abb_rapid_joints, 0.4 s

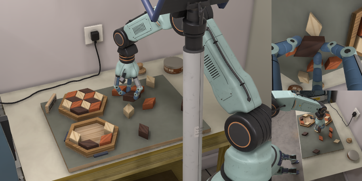R joints -24 34 86 -4 53 -5, 507 229 109, 1 0 -100, 85 53 0, 31, tips 0 -40 147, 12 9 145, -12 9 145. Torso joints 289. Base. Camera -928 630 1111, 80 -24 -55, -30 -96 -1
MoveAbsJ [-24.2,34.4,85.7,-4.0,53.3,-5.4], vmax, fine, tool0;
g_MoveTo 31.1;
Set_thumb [0.0,-40.3,146.9];
Set_index [11.9,9.2,145.3];
Set_middle [-12.2,9.2,145.0];
Set_torso [289.4];
Set_base [0.0,0.0,0.0];

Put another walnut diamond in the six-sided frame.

MoveAbsJ [-33.7,36.4,83.0,-5.6,54.3,18.5], vmax, fine, tool0;
g_MoveTo 16.4;
Set_thumb [0.0,-33.4,145.4];
Set_index [8.7,5.0,143.5];
Set_middle [-9.3,6.0,143.4];
